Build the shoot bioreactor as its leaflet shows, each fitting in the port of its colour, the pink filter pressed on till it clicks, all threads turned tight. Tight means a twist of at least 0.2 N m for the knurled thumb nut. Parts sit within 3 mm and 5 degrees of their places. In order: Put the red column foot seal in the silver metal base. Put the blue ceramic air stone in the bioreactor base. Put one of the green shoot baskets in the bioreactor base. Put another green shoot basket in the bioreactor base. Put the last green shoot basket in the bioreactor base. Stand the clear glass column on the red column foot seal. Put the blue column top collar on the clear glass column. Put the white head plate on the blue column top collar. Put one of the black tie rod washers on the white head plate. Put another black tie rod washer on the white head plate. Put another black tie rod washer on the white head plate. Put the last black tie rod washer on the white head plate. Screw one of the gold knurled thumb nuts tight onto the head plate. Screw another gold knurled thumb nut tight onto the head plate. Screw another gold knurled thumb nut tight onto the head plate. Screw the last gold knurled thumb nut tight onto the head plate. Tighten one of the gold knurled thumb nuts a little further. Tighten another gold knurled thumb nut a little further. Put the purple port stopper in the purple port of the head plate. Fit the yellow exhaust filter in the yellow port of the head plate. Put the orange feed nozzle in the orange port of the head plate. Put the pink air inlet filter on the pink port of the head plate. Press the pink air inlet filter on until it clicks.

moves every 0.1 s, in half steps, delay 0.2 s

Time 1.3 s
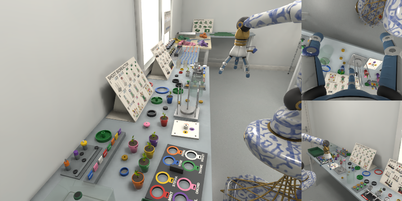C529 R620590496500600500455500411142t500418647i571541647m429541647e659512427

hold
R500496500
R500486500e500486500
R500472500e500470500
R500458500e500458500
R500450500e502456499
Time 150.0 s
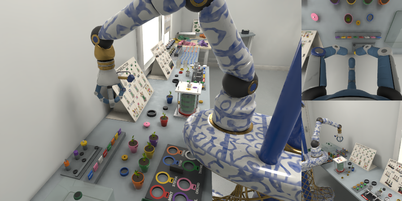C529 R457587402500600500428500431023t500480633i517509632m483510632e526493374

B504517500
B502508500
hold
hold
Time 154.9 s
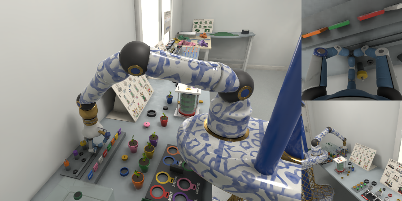C529 R433646408499600500412500452013t500485632i512507632m487507632e488533374

Ri497499498
hold
hold
R500498500
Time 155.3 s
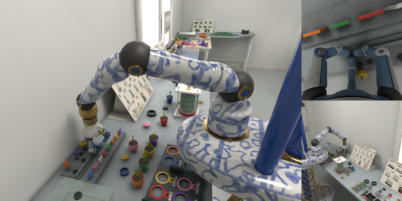C529 R433646408499600501412500452013t500485632i512507631m487508632e488533374

R500492500
R500486500
R500478500i496498497m505498497
R500472500
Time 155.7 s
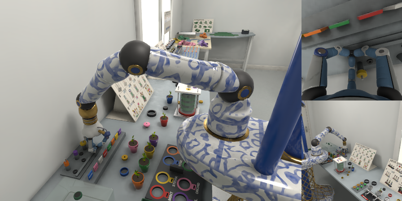C529 R433645408500600500412500452013t500485632i512507632m487508632e488533374

R500472500
R500480500i496498498
hold
hold
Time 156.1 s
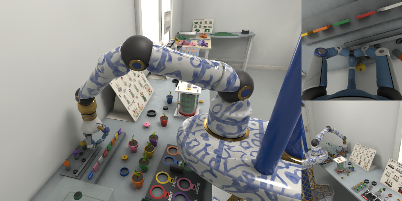C529 R433640408499600500412500452013t500486632i512507631m487508632e490529374

hold
R505472502
R513444507500498500500
R538430525500492500500e529440503
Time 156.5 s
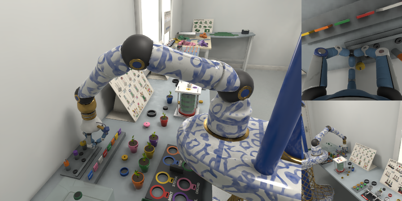C529 R433638408500600500412500452013t500486632i512507632m487508632e490528374

R566432546499486498500e538430511
R586440558499482498500t500503498i495499497m506498497
R594450565500480500500t500504497i494498496m506497496
R599456565502478499500i493498496m507497496
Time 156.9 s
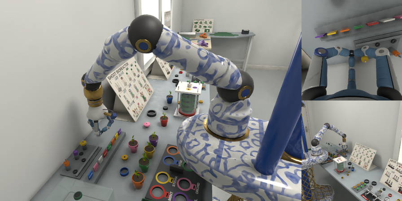C529 R445624415499600500417499445013t500486632i512507632m487508632e498514376

R600456566501478497500
R601456568501480497500e552446533
R601456568501480497500e554450532
R602456566501480497500e557452533
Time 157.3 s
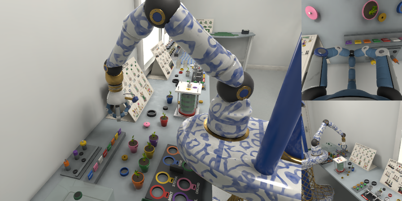C529 R466615428499600500426499433013t500486632i512508632m487508632e509500384

R600456566501480497500e559456537
R601456568501478497500e559462534
R601456568501478497500e560466531
R602456567499480498500e559470529
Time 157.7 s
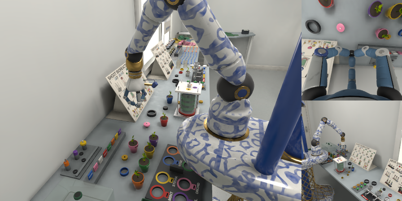C529 R486606442500600500437500423013t500486632i512508632m487508632e522490392

R602456567500480500500e557474526
R602456566502480499500m508497495
R602458566501478497500
R601458568501478497500
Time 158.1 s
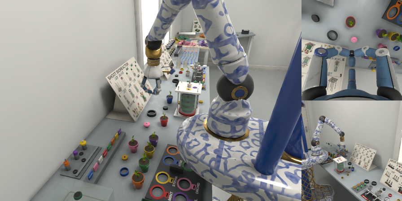C529 R507597455499600500449499414013t500486632i512508632m487508632e535484397

R601460568501480497500
R601470564501480497500
R591486560501482497500
R561516542502488499500
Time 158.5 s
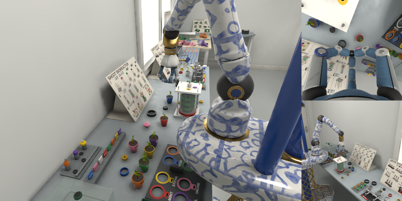C529 R528590468500600499462499407013t500486632i512508632m488508632e543482402

R531536520502494499500
R510530506
hold
R500502500500500500500t500502499i495498497m506498496
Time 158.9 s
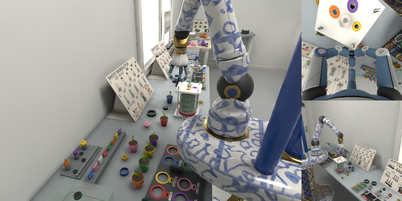C529 R537594473500600500468500405013t500486632i512508632m488508632e542484408

hold
hold
R497508495
R498518488
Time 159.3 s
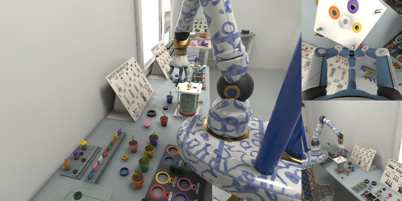C529 R537594473500600500468500405013t500486632i512508632m488508632e542484408

R497520490e488504499
R498516496e488504502
R500512500e493504504
R500508500e496502502
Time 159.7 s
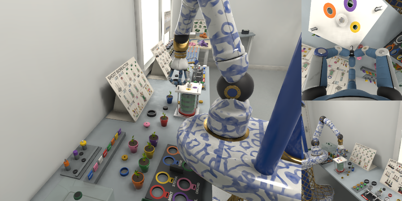C529 R536598472500600500468500405013t500486632i512508632m488508632e540485408

Re498500501
R500500500
hold
hold
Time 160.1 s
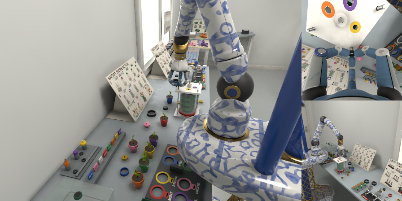C529 R536599472500600500468500405013t500486632i512508632m488508632e539485409

hold
R503502501
R503504501503500501500
R502506499
R500506500
R500506500
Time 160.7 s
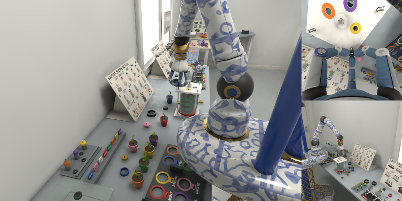C529 R536600472500600501468501405013t500486632i512508632m488508632e540485409

R500506500
R500506500
R500504500
R500502500
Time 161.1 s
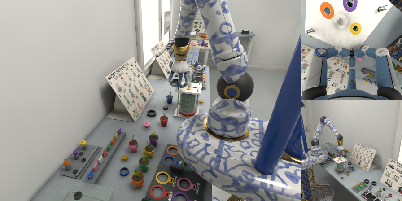C529 R536601472500600501468501405013t500486632i512508632m488508632e539486410

hold
hold
R499508498498500501500
R499516498
R500516500e500504513
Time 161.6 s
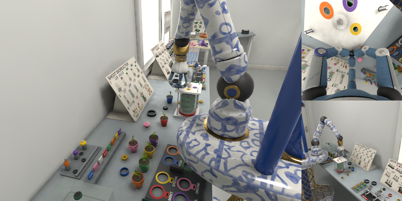C529 R536602472500600500468500405013t500486632i512508632m488508632e539486410

R500512500m505498497e504502512
R500506500e504502507
R500504500t500502499i496498498m504498498e502502504
Rt500501499i499499499m501499499
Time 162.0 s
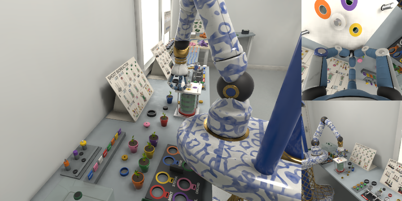C529 R536605472500600500468500405013t500485632i511509632m488509632e539487412

R500500500t500499500i501500500m499500500
Rt500498500i501501500m499501500
Rt500498500i502501500m498501500
Rt500496500i504502500m496502500
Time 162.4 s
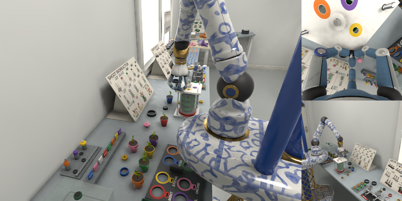C529 R536605472500600500468500405014t500485632i512509632m488509632e539487413

Rm496501500
Ri503500501
hold
hold
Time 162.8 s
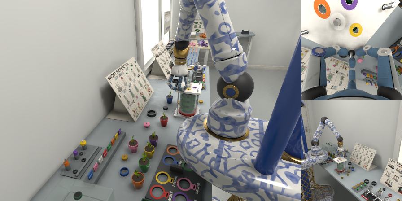C529 R536605472500600500468500405021t500481632i515510632m484510632e539487413

R500470500i501500500
R497442499
R484420488500502500500
R464420476499504498500
R433456457499508498500
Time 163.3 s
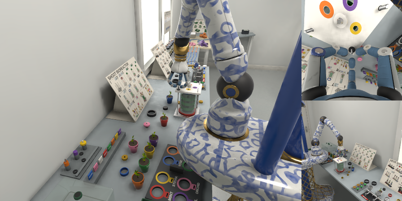C529 R536597471499600500468500405023t500481632i517510632m483510632e544483407

R411502441497510499500
R400528434498512501500
R399534432498512501500
R399534432498512501500e453512480
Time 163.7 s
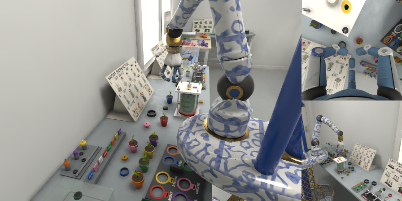C529 R521591462500600500462500407023t500481632i517510632m483510632e544482400

R400536434498512501500e446516479
R400536434500512500500e445518478
R400536434501512502500e445522478
R401536431499512503500e444526476
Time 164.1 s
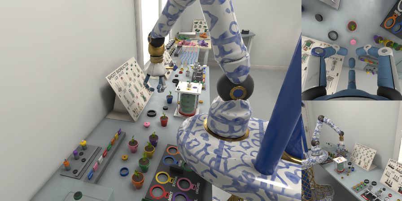C529 R503598450501600499455500411023t500481632i517510632m483510632e536484397

R401536431499512503500e440530473
R402536433498512501500
R400536434498512501500
R401536435499514503500
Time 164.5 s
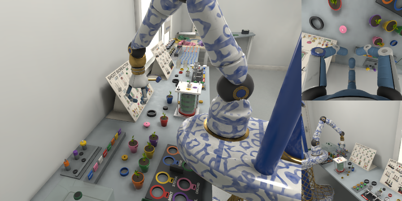C529 R480606435501600500446500416023t500481632i517510632m483510632e521491390

R402534433499512503500
R402534433499512503500e444552464
R400536434498512501500e443558463
R401536435498512501500
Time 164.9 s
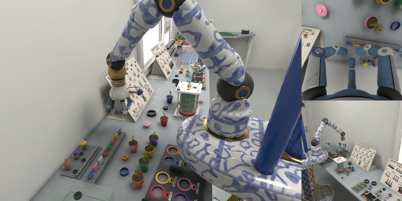C529 R460613421501600500439500421023t500481632i517510632m483510632e509501383

R402534437501512502500
R405534438501512502500
R410532439499512503500
R429526452499508503500
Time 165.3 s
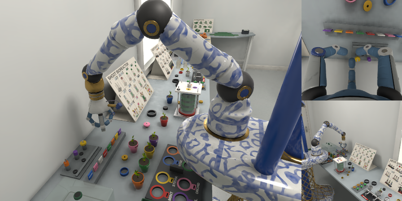C529 R442620409501600500433501426023t500481632i517510632m483510632e500511378

R449518469499506503500
R474508485
R491502496
hold
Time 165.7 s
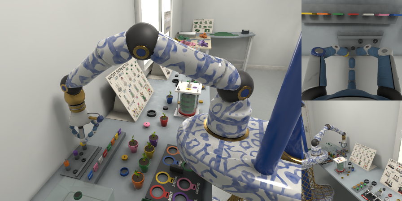C529 R426626398501600500428500431023t500481632i517510632m483510632e492524374

hold
hold
hold
R499498503
hold
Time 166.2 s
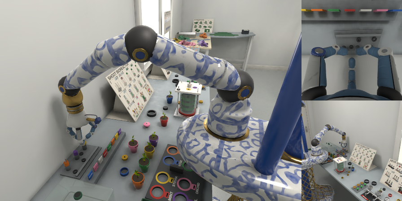C529 R425626398500600500428500431023t500481632i517510632m483510632e492524374

hold
hold
R496514488496494502500t500502500i498499500m502498500
R492530477493488504500t500505500i496498500m503497500e495514498
R489542467490484507500m504497500e490520499
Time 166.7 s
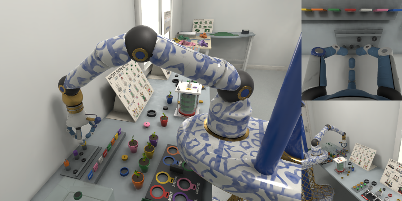C529 R425626398500600499428499430023t500481632i517510632m483510632e492524375

R485546465491480509500t500499500i499500500m501500500
R486550466491482509500t500503498i494496496m506497496
R488554470493484508500t500501500i498499500m501499500
R494548481t500503499i496497498m504497498
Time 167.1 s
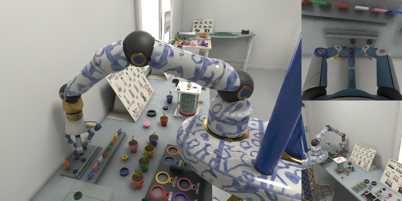C529 R423633392496600494436493423015t500484632i514508632m487508632e490528375

R499542494t500507496i491494494m509494494
R501530502498500501500t500501500i499499500m501500500
R501522502t500498502i504502503m497502503
R500512500i505504504
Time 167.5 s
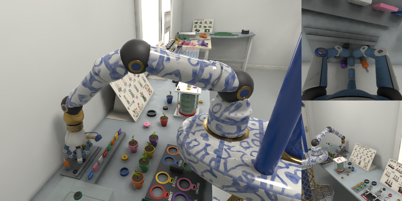C529 R421645388493599491442489419001t500489629i507503628m493503628e488534376

R502510499t500498502
hold
R500502500
R494502497
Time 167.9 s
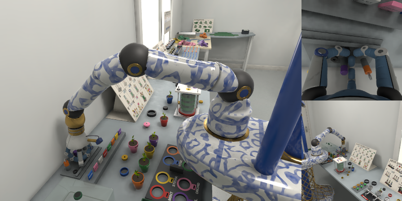C529 R421647388493599490442488419011t500486632i511507632m489506632e487535377

R490502494
R487502493
R489502492t500498502
R489500492
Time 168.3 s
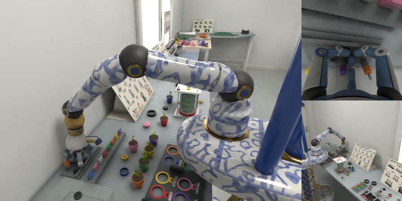C529 R420647387493599490442488419011t500487632i512507632m489506632e487537377

R489502492
R487502493t500498502
R487502493
R486502492
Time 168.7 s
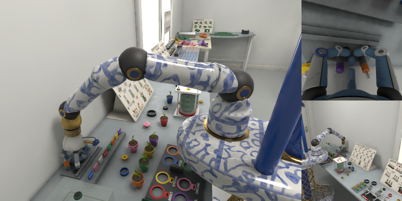C529 R417647386493599490442488419011t500487632i512507632m489506632e486539376

R489502492t500498502
R493502495
hold
R500496500
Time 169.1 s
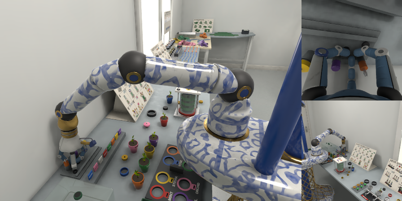C529 R415647385493599490442488419011t500486632i512507632m489506632e486541376

R500490500
R500486500
R500484500t500501499
R500488500m499501501
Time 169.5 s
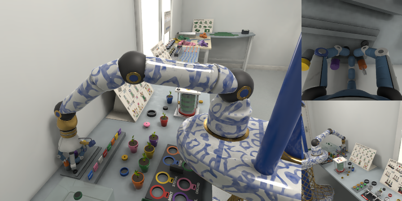C529 R415646384493599490442488419012t500485634i512507632m489506632e486540376

hold
hold
R500500500
hold
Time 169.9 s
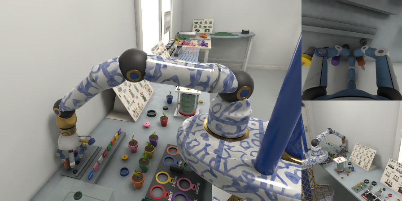C529 R415644384493599490442488419012t500486633i512507632m488507633e486539376

hold
hold
R501500497m499500500
hold
R500500500
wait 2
R510490501504500498500t500495500i505503501m495503500
R517484502506500494500i505503500m494504499
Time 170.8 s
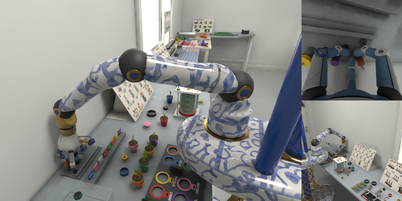C529 R415644384493599490442488419012t500486633i512507632m488507633e486539376

R517486507510500493500m496503500
R512496514511500492500m499501500
R503500514511500492500
R496500514508500493500
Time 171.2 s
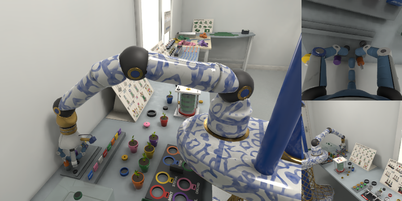C529 R418642385497600495442494419023t500481633i516510632m483510632e487537373

R495500507505498497500
hold
hold
R501510502
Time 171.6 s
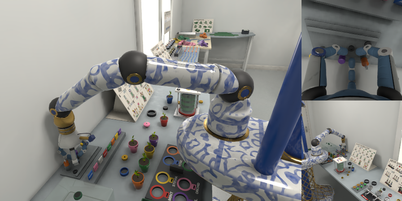C529 R417642388500600500442500418023t500481633i517510632m483510632e486540372

R501522502
R500526500
R498522501
R500518500
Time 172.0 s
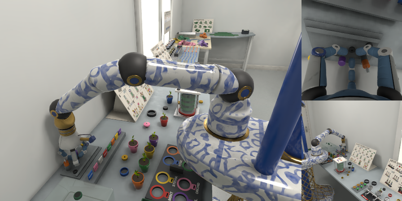C529 R417645388500600500443500418023t500481633i517510632m483510632e486542373

R500516500
R500510500
hold
hold
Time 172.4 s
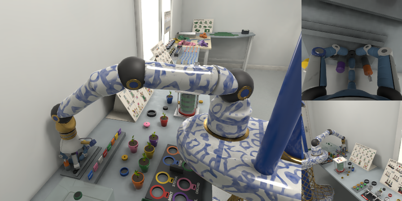C529 R417648388500600500443500418023t500481632i517510632m483510632e485544373

Rt500502500i498499500m502498500
Rt500505500i496498500m504497500
hold
Rt500504501i496498501m504498501
Rt500499500i500499500m500500501
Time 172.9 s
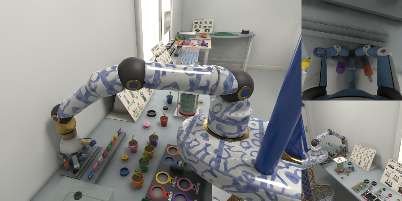C529 R417648388500600500443500418016t500484632i514509632m486508632e485544373

Rt500500499i497498498m503498498
Rt500501498i496497497m504498497
Ri496498498
Rt500502499m503499498
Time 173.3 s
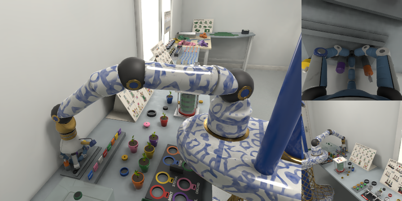C529 R417648388500600500443500418014t500485632i513508632m487507632e485544373

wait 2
R502498499
R502492499
R500486500e502494495
R500480500t500502499m503497498e503490494
